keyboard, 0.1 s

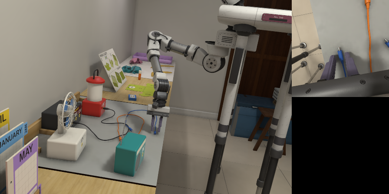R 112 561 1345, -2 99 -17, -100 -1 7, 24. Base. Camera 1367, 3 28 96, 99 -11 0

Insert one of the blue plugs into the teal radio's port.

> f3 s1
